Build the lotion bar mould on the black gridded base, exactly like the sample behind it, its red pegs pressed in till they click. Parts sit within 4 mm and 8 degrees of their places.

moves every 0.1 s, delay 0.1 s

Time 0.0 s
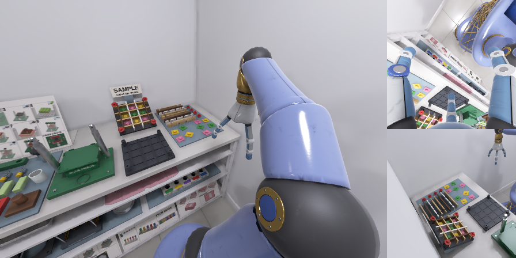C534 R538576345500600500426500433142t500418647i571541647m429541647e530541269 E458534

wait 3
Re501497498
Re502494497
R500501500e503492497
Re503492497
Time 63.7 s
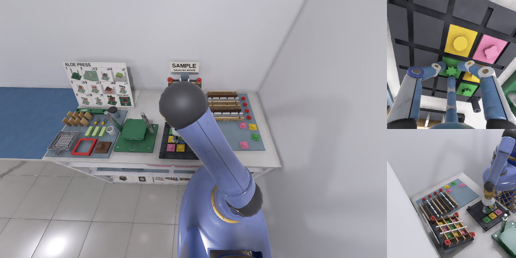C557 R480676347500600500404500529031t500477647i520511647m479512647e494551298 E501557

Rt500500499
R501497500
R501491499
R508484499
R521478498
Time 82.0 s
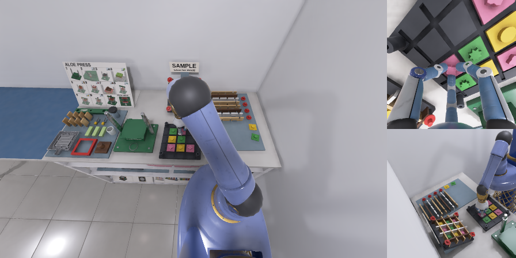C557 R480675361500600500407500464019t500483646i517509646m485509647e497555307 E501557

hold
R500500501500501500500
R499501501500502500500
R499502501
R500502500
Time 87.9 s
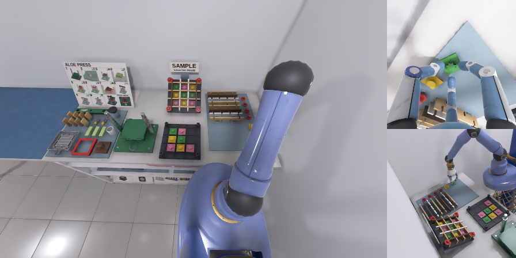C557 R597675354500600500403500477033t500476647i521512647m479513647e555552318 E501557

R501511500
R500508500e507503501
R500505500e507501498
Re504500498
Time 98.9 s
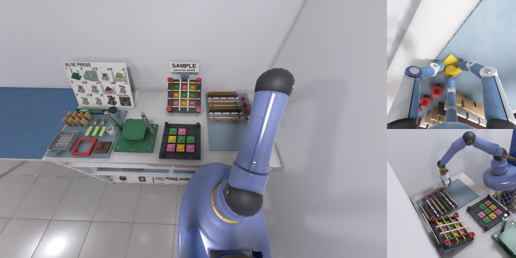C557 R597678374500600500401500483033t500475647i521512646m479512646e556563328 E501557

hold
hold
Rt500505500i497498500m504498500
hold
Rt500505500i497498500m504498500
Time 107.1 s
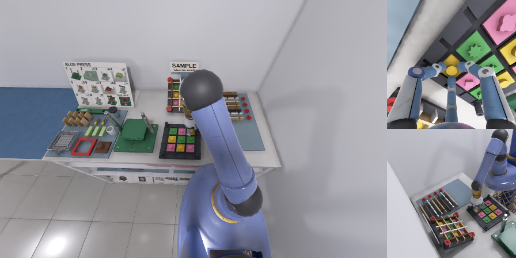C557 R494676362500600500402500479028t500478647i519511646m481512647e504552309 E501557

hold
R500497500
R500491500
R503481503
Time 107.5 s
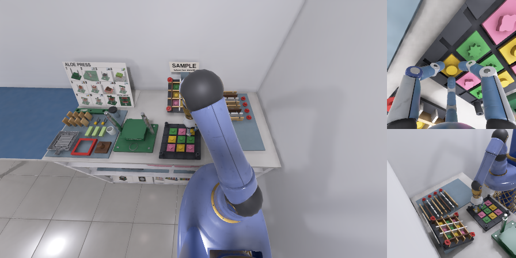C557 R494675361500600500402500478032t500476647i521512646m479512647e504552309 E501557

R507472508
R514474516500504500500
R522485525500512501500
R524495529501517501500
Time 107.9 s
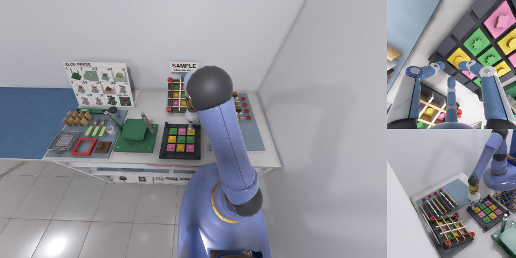C557 R499665367500600501401500483032t500476647i521512646m479512647e508548306 E501557

R522499527501518501500
R520500523501518501500e501509512
R518500521502519502500e500508511
R517500519502519502500
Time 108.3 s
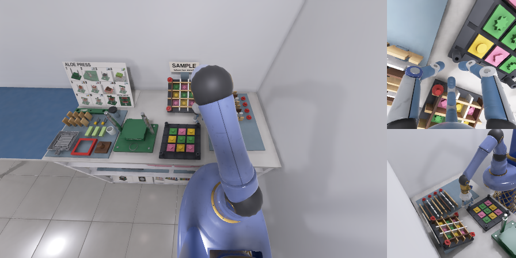C557 R508665378498600502401498511032t500476647i521512646m479512647e510552312 E501557

R517500519502519501500
R515500519502518501500
R515500517501518501500
R515499517501519501500
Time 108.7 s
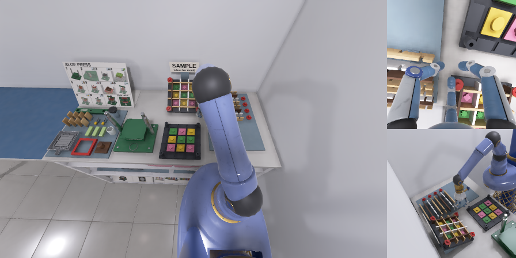C557 R515665387497600505408496538032t500476647i521512646m479512647e510555317 E501557

R514499517502519501500
R514499517502518502500
R515500516502518502500
R514500517502519501500
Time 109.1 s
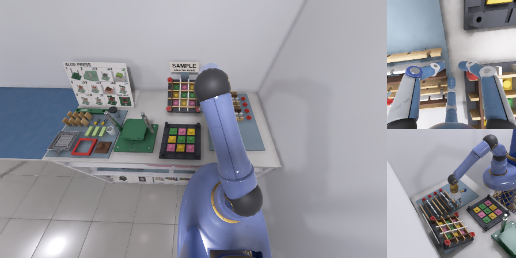C557 R521665394497600507422493563032t500476647i521512646m479512647e512559322 E501557

R514500517501518501500
R514500517501518502500e500512510
R515500518502519501500
R515500518502518501500
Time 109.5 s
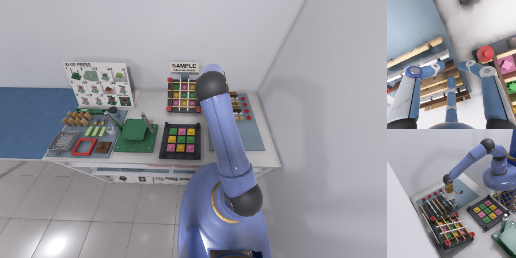C557 R527665402497600509444491582032t500476647i521512646m479512647e512564326 E501557

R516500518502518501500
R517500519502519501500
R516499520502519502500
R518499522502518502500
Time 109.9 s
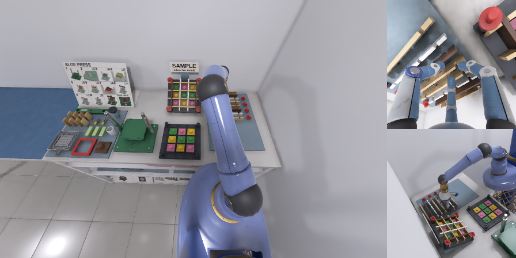C557 R534665411498599512469488594032t500476647i521512646m479512647e514569331 E501557

R520500524501518501500
R524501528501516501500
R528500534502513501500
R528501534502508501500
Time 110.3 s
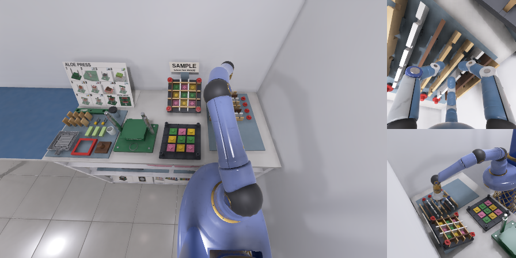C557 R544665422500599513495487599032t500476647i521512646m479512647e520579338 E501557

R525504531501503500500
R518506523
R510508513
R504506506
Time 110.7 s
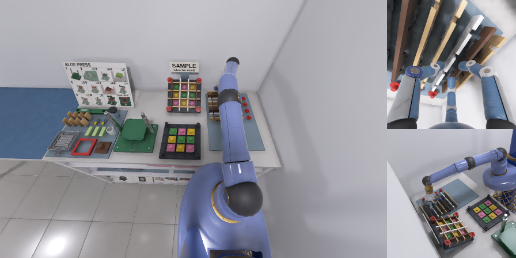C557 R553666434501599513500487599032t500476647i521512646m479512647e535596346 E501557

R501503502
hold
hold
hold
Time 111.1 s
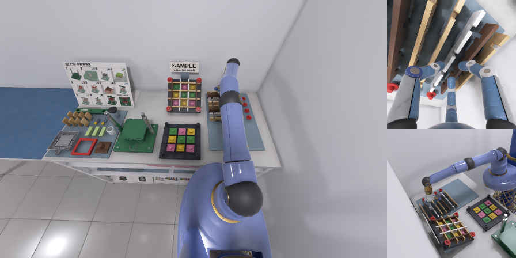C557 R554668435500599514500486599032t500476647i521512646m479512647e537599347 E501557

hold
R501505500t500502499m502499499
R501510499t500507498i494496498m508495497
R501513499t500502500i499499500m502499500
R500512500500501500500t500503499i495497498m505497498
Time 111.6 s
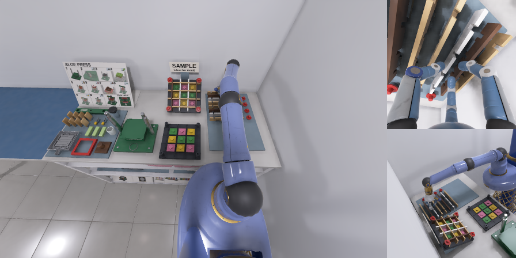C557 R554670435500599514500486599028t500479646i520511646m481511646e537599347 E501557

R501510500t500498501i501501501m498501501
R500506500
hold
hold
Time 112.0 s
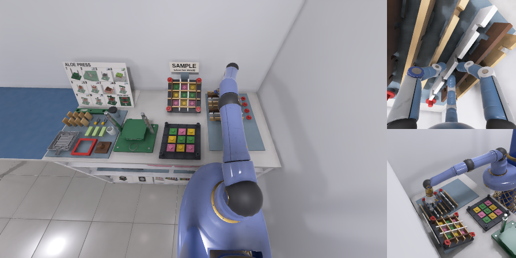C557 R554674435500599514501486599025t500479646i518510646m483510646e537601347 E501557

hold
Rt500510499i495497501m505497501
Rt500512497
Rt500513496i495497500m506497500
Rt500513495i496498499
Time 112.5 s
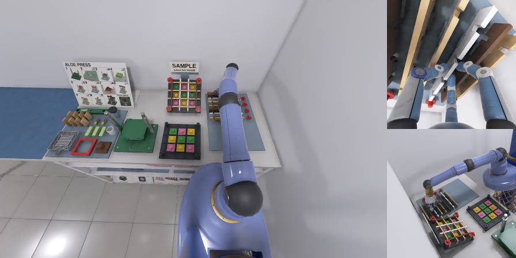C557 R554674435500599514501486599017t500486646i516509647m484509647e537601347 E501557

Ri493496498m507495498
Ri494494498m508493496
Ri494492498m508490496
Rt500509496i494489496m507488494
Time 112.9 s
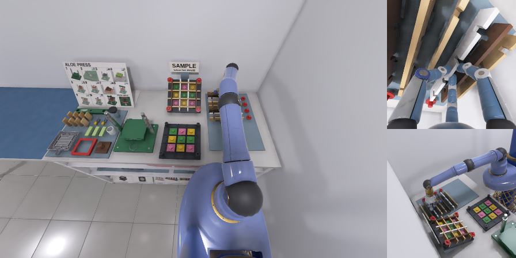C557 R554674435500599514501486599013t500491645i514510648m487510648e537601347 E501557

Ri493487495m506486494
Ri494487494m506486494
hold
hold
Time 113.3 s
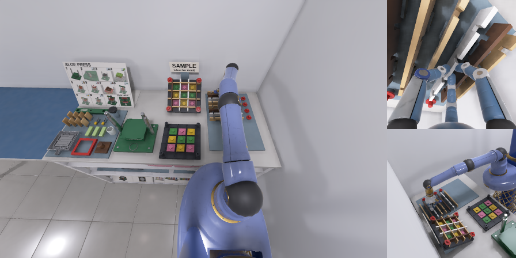C557 R554674435500599514501486599012t500489646i513508648m487508648e537601347 E501557

R501500499
R501500497
R500500495
R500500494
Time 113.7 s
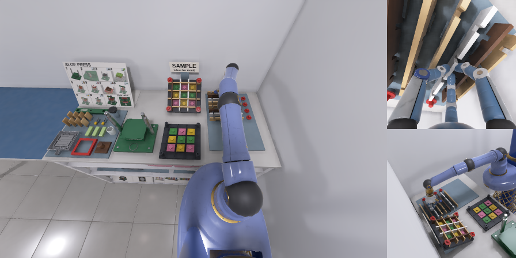C557 R555674434500599514501486599011t500488647i513507647m487507647e536600347 E501557

R500500494
R500500493i498500499
R500500492
R500500493i496499498e493495498
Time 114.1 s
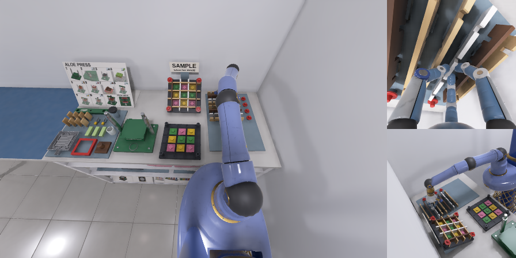C557 R554674432500599514501486599012t500488647i513508647m487507647e533596346 E501557

R500500493t500510495i495496498m504489496e493496499
R500500493i495493497
R500500493i495491496m504488496
R500500493
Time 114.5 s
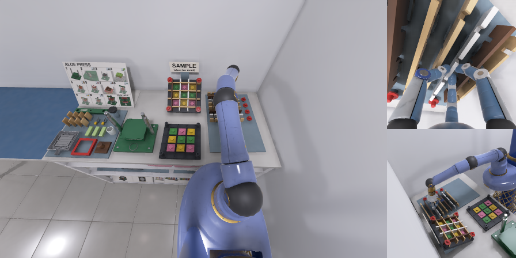C557 R554674429500599514500486599011t500490646i512509647m488509647e531593345 E501557

R500500493
R500500492
R501500492
R501499493
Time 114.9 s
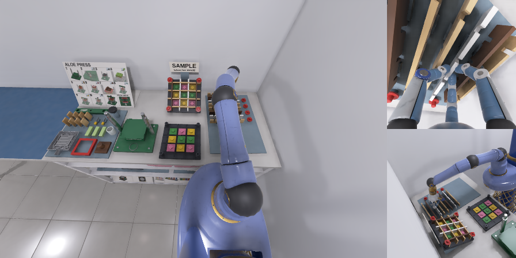C557 R554674427500599514500486599010t500489646i511509647m488509647e529590344 E501557

R500500494
R500500493
R500500493
R500500493i501497500
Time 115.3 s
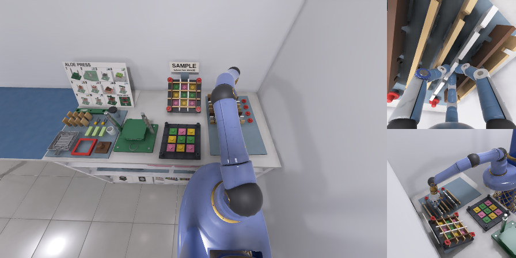C557 R554674425500599514500486599010t500489646i511509647m488509647e527587343 E501557

R500500494i501495500
Ri502493500
Ri501491499
Ri501490499
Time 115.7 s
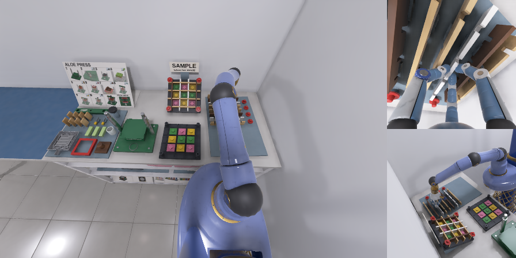C557 R554674423500599514500486599011t500489646i512509647m488509647e527586342 E501557

Ri500489498
R500500499
R500500501
R500500501
R500498501
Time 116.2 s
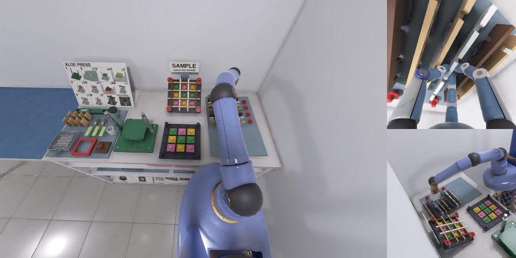C557 R554674423500599514500486599010t500488647i512507647m488507647e527586343 E501557

R500494501
R500489501
R500480499
R499468497
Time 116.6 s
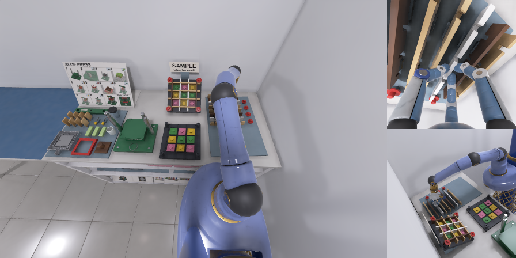C557 R554671424500599514501486599010t500488647i512506647m488507647e527586342 E501557

R495466486500499500500
R489476468500496500500e480463478
R485488456499491500500
R484495453498486499500
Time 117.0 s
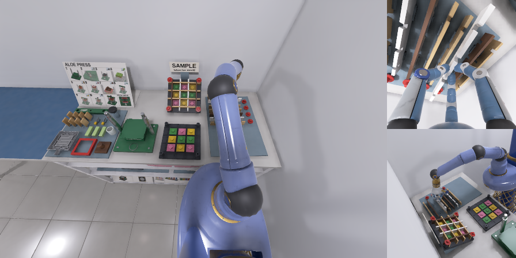C557 R551659414500599515496485599010t500488647i512506647m488507647e523573336 E501557

R485499456498483499500
R485500459498482499500
R484500464497481499500
R484500467497481498500
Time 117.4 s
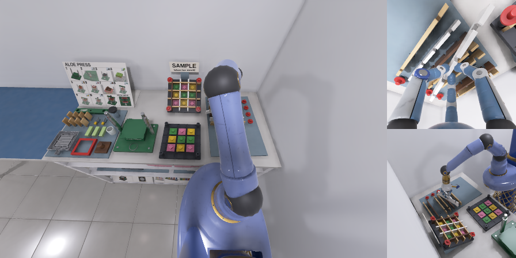C557 R545659396498599513471487595010t500487647i513506647m489507647e518558324 E501557

R483500470498482498500
R481500473498482499500e495487483
R480500475497481499500
R479500477497481499500
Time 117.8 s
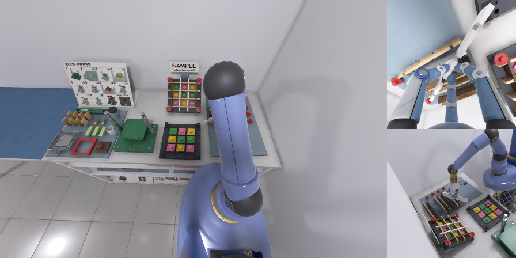C557 R538659384497599510448490585010t500487647i513506647m489507647e517551315 E501557

R478500478498482499500
R477499479498482499500
R475499481498482499500
R474500482498481499500
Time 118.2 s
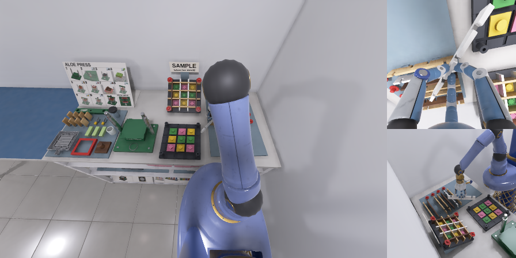C557 R527659373496600506424493565010t500487647i513506647m489507647e516546308 E501557

R474500483498481499500
R472499483498482499500
R469500484499482499500
R467500485499482499500
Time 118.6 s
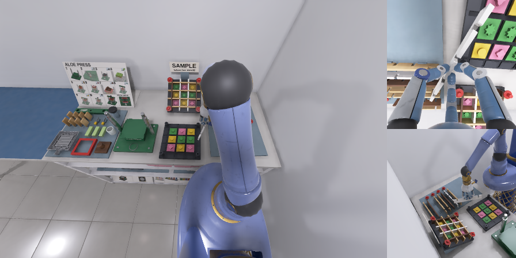C557 R515659365497600503409496541010t500487647i513506647m489507647e514543302 E501557

R465500485498482499500e488499490
R461500484498482499500
R456500483498483499500
R452499482499486499500
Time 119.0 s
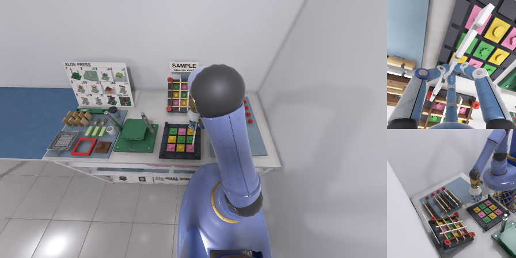C557 R499659358498600501401498515010t500487647i513506647m489507647e510542298 E501557

R450500481499490500500
R450501481
R458506484
R470515489
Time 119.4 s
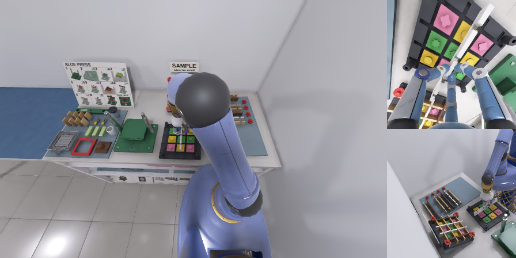C557 R478659350499600499400499503010t500487647i513506647m489507647e503543294 E501557

R484519494e483510502
R494516497e489508503
R499509499
R501504500
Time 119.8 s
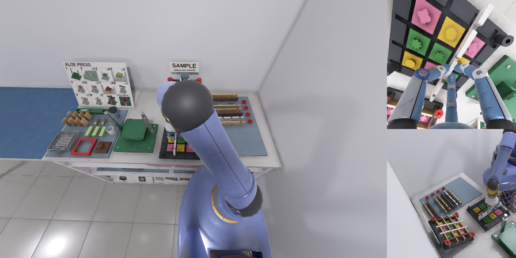C557 R471666347499600499400499503010t500487647i513506647m489507647e497547294 E501557

hold
hold
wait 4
R500500500500500499500
R500501500500501497500
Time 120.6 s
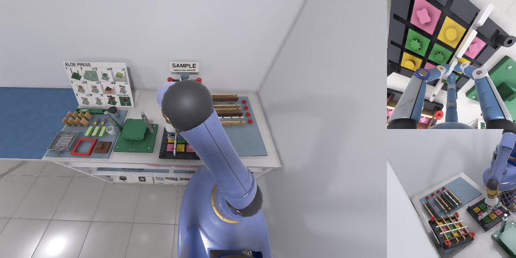C557 R471667347498600499400498503010t500487647i513506647m489507647e496548295 E501557

R499501500500502495500
R499501500499502495500
R500503500499502496500
R500505500
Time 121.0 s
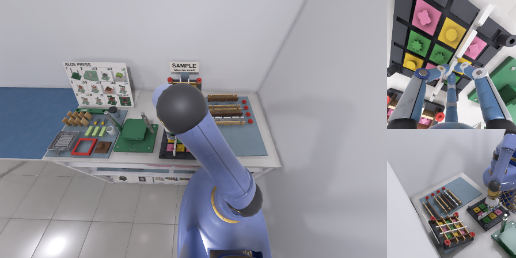C557 R471668347504600499400504505010t500487647i513506647m489507647e493549294 E501557

R500505500
R501505500
R500505500
R500505500
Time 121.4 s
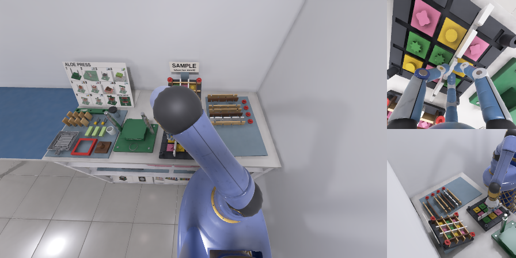C557 R471670347506600498400506506010t500487647i513506647m489507647e492551295 E501557

R500505500
R500505500
R500504500
R500503500
